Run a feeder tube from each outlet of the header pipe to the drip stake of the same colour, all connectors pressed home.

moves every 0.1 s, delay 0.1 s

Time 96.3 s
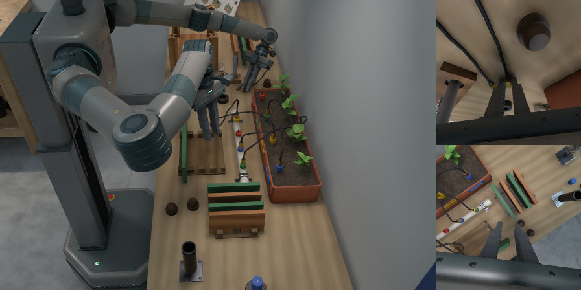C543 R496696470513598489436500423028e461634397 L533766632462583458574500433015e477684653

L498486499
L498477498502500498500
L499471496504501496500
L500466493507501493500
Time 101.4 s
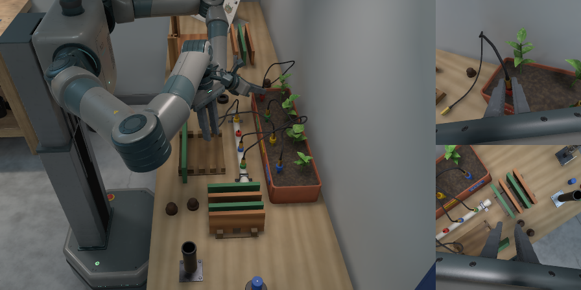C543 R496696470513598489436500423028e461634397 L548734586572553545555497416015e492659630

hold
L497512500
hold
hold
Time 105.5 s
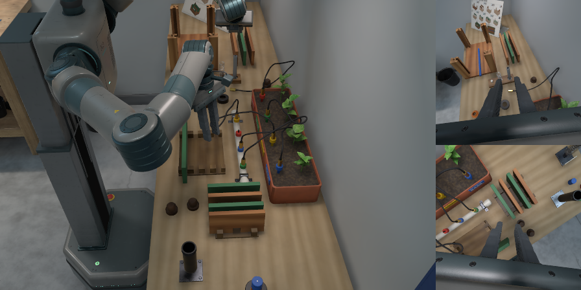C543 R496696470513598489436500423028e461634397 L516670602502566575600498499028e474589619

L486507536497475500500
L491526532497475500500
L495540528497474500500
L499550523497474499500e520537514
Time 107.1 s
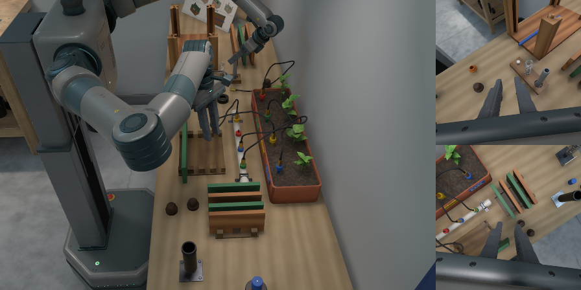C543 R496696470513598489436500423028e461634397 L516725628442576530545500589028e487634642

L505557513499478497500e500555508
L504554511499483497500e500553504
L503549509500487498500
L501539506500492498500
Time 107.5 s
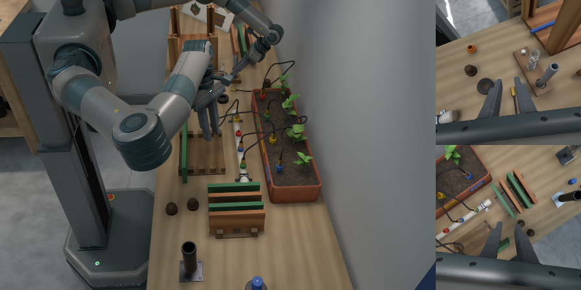C543 R496696470513598489436500423028e461634397 L518744632439578513522500598028e486651646

L500529503
L499517501
hold
L499502500
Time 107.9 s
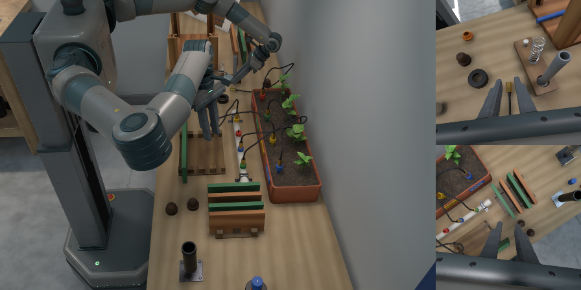C543 R496696470513598489436500423028e461634397 L518755634439578509514500599028e486660645

hold
hold
hold
hold
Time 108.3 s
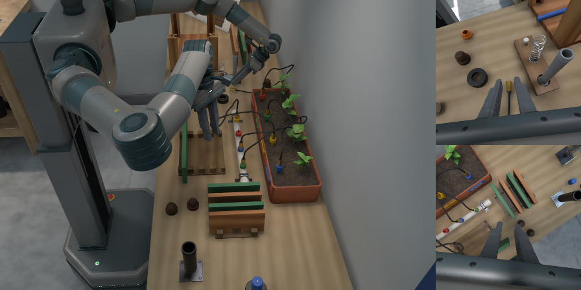C543 R496696470513598489436500423028e461634397 L519755634439579509515500599028e486661645

L498499499
hold
hold
hold
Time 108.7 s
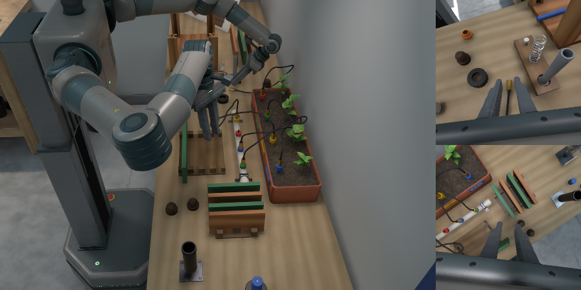C543 R496696470513598489436500423028e461634397 L518755634439579509515500599028e486661645

L498503500500503500500
L497507500500507500500
L495514500500512500500
L495518500500514500500
L495520500500512500500
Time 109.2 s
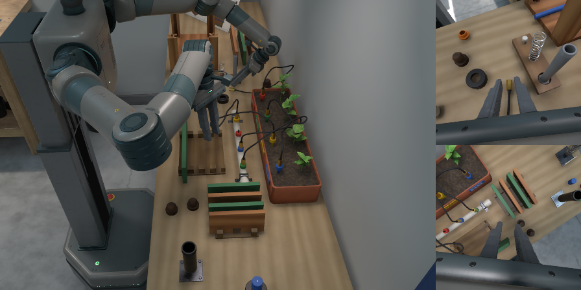C543 R496696470513598489436500423028e461634397 L518757633440579513521500598028e487661644

L496519500500508500500
L498516500e500517493
L498512500e498518497
Le499515498
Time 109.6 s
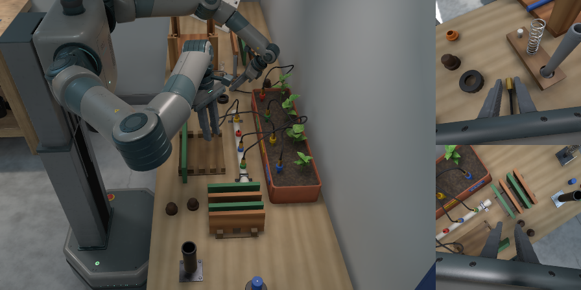C543 R496696470513598489436500423028e461634397 L517764633441579519531500595028e487665642

L498503501
hold
L499500501500501499472
hold
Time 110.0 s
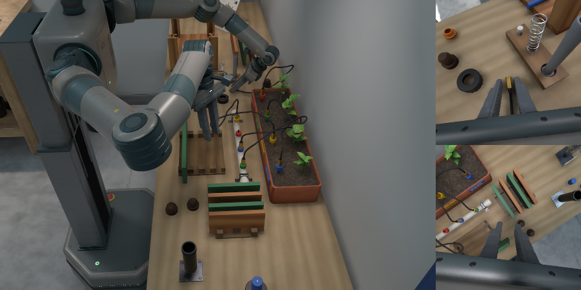C543 R496696470513598489436500423028e461634397 L517765633441579519531500595028e487668642

hold
L499500501500500500500
hold
hold
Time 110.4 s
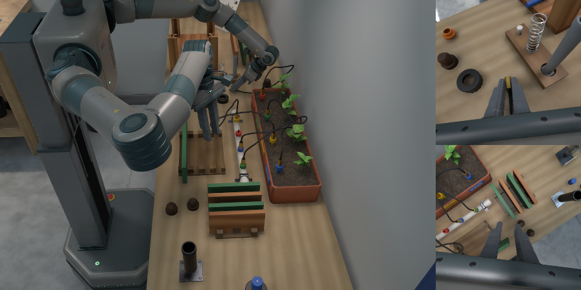C543 R496696470513598489436500423028e461634397 L517765633442579520532500595015e487668642

hold
L499494500
L499487500500500499500
L499476497499499497500
L499467493498498495500
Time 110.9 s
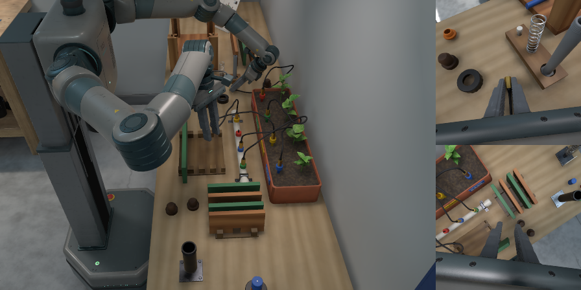C543 R496696470513598489436500423028e461634397 L517764633442579520532500595015e487667643

L499459486496497491500
L499453480495496487500
L500449474494495483500
L500447470493494480500e479451534
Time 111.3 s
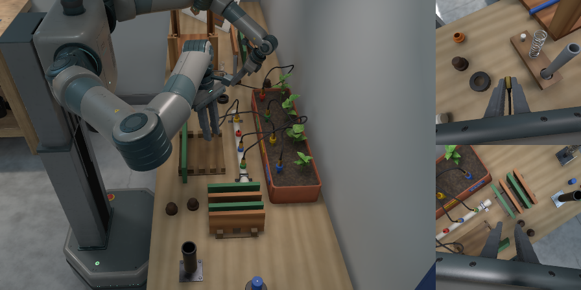C543 R496696470513598489436500423028e461634397 L517751629451585516529500596015e482651654

L500447468493494478500e476451532
L501446467493494477500
L501446466493494477500
L501446466494494477500
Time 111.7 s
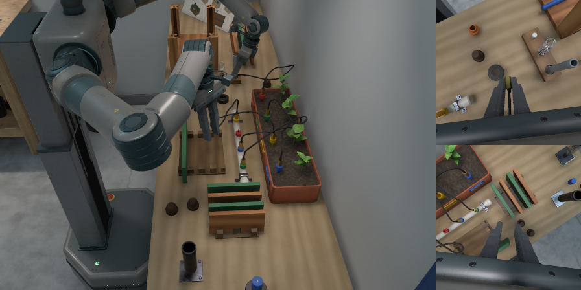C543 R496696470513598489436500423028e461634397 L518737620469595508524500597015e476639662

L501447466494494477500
L502449465495494477500
L502455462495494477500
L503462457495494477500
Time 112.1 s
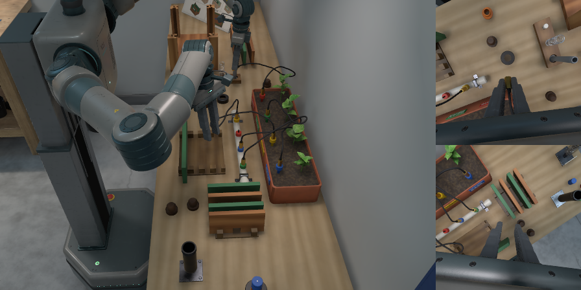C543 R496696470513598489436500423028e461634397 L519720609495600501518500598015e468627669

L503472451496494476500e501478490
L504481446496494476500e510482480
L504489442497495476500e518486472
L504494439497495476500e525492463
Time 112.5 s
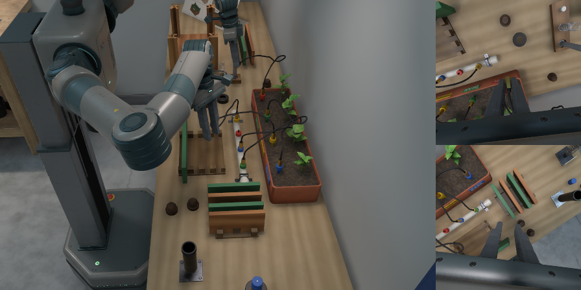C543 R496696470513598489436500423028e461634397 L520710594521598498511500599015e466620667

L504496438497495476500e531497454
L503496437497494476500e535501446
L503495437498494476500e538506438
L503495438498494475500e538510429
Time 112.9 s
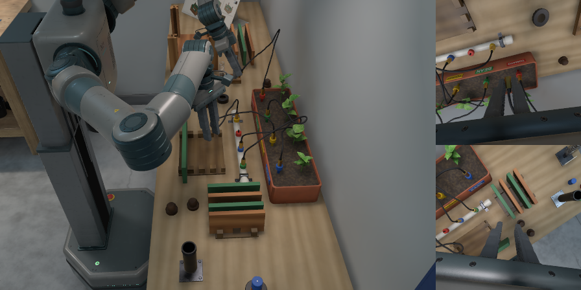C543 R496696470513598489436500423028e461634397 L522708572549587498504500600015e478618649

L503497439499494476500e537515423
L502500442499495476500e533518419
L502508449500496479500e528524423
L501518459500496483500e522529431
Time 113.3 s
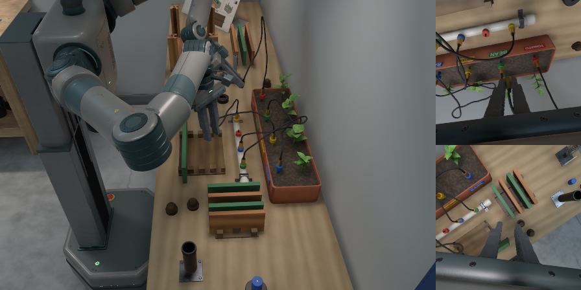C543 R496696470513598489436500423028e461634397 L524708555567574501498500600015e487621630

L500532472500497488500
L499543483
L498552492500499496500e511548476
L497556498e508548483
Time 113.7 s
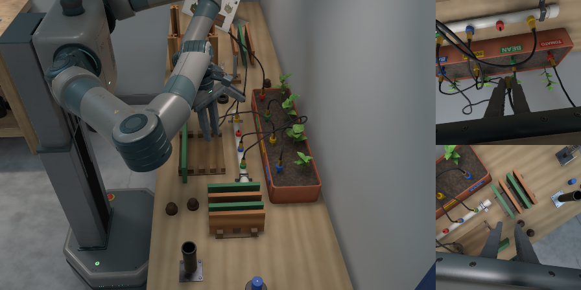C543 R496696470513598489436500423028e461634397 L524716544578562504495501600015e494632611

L495555500e506545488
L493551501e504542491
L492543500e502537492
L491536501e501529493
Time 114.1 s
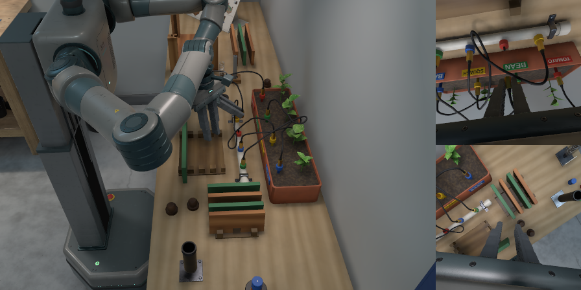C543 R496696470513598489436500423028e461633397 L523736543579561504494501600015e496649605

L492528501
L494519501
L496511501
hold
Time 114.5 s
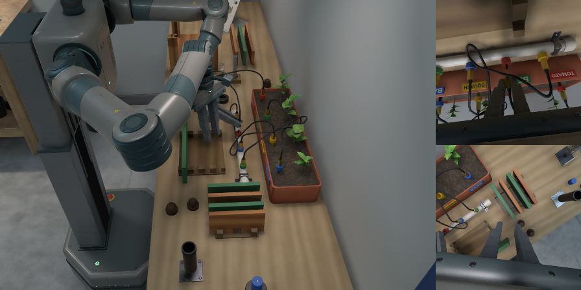C543 R496696470513598489436500423028e461634397 L521744543579561504494501600015e496655604

L498501501
hold
hold
hold
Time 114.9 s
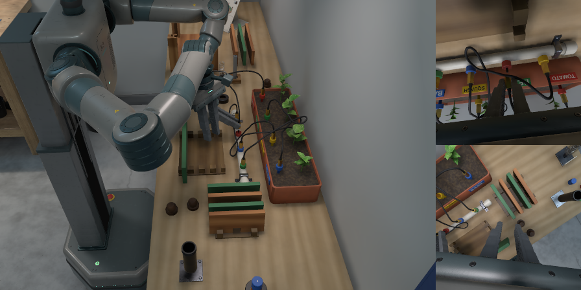C543 R496696470513598489436500423028e461634397 L521746543579561504494501600015e496656604

hold
hold
hold
hold
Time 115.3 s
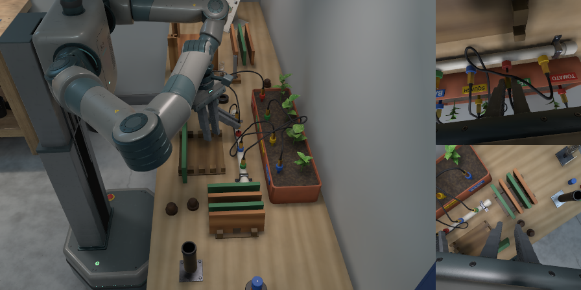C543 R496696470513598489436500423028e461634397 L521745543579561504494501600015e496656603

hold
hold
hold
L499500501
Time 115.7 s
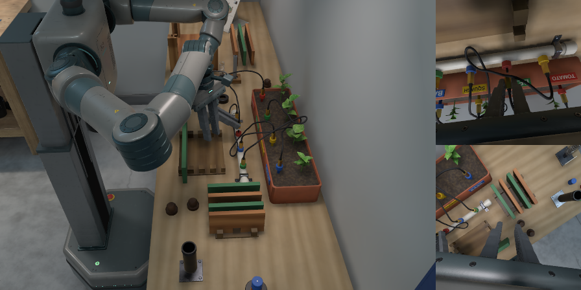C543 R496696470513598489436500423028e461634397 L521745543579561504494501600015e496656603

L499502501
L499504501
L499507501500501499500
L499508501
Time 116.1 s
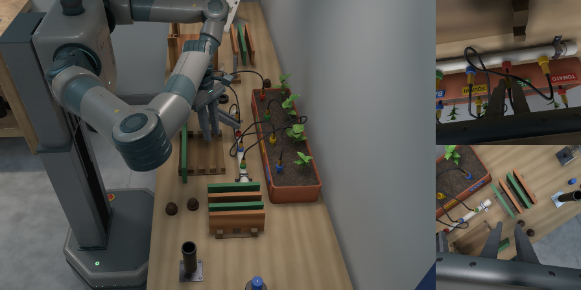C543 R496696470513598489436500423028e461634397 L521746543579561504494501600015e496657603

L499510501
L499510501
L498510501
L498510501
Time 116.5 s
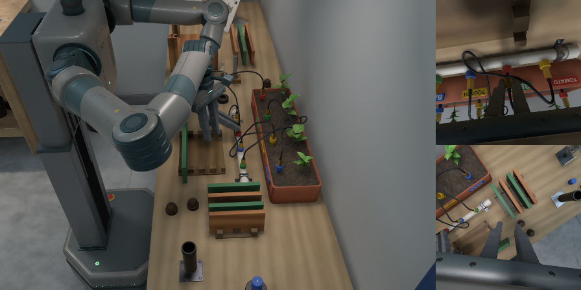C543 R496696470513598489436500423028e461634397 L521749543580560504495501600015e496660603

L497512501e499509497
L497513501e499508497
L497514501e499508498
L497514501e499508500
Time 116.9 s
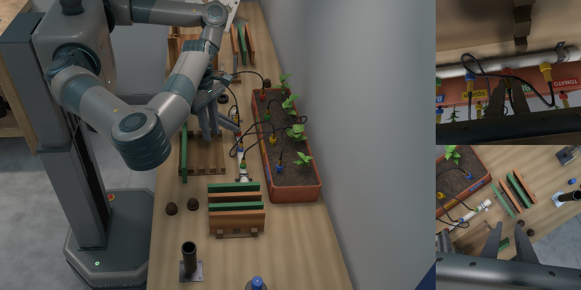C543 R496696470513598489436500423028e461634397 L521751543581558504495501600015e496662602

Le499507501
L497512501
hold
hold
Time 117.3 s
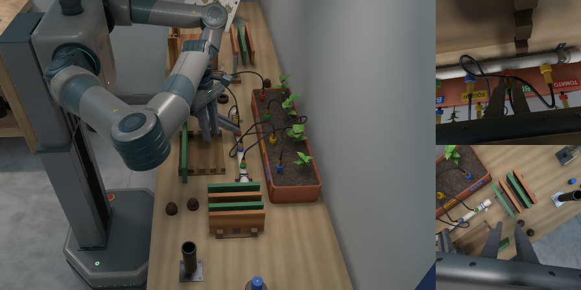C543 R496696470513598489436500423028e461634397 L521752543582557504495501600015e496663602

L497508501
L498505500
L499501500
L499498500
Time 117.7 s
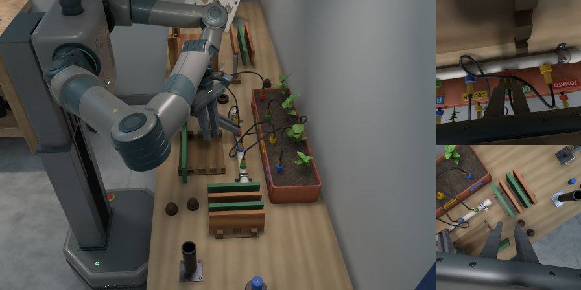C543 R496696470513598489436500423028e461634397 L521752543581558504495500600015e496663602

hold
L499498500499500501500
hold
hold
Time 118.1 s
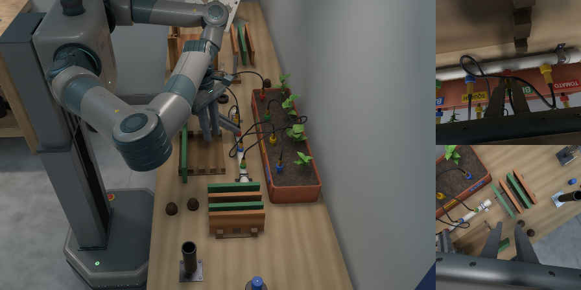C543 R496696470513598489436500423028e461634397 L521752543579561504495500600015e496662603

hold
L499498500500500500513
hold
hold
hold
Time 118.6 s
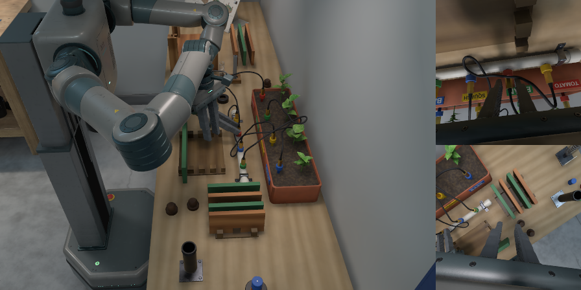C543 R496696470513598489436500423028e461634397 L521751542579561504495501600028e496662603

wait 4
L499499502
hold
hold
L494495501e500498498
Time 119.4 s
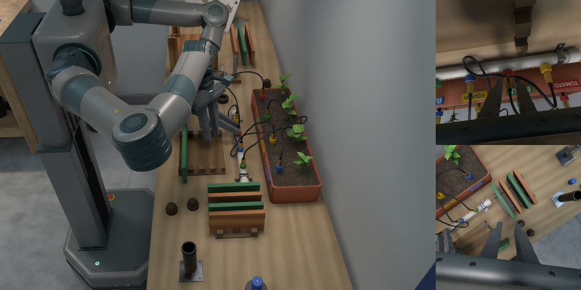C543 R496696470513598489436500423028e461634397 L521751543579561504495500600027e496662603

L488490500e500496496
L479481500e501490495
L473473500e501487495
L472463500e501480495
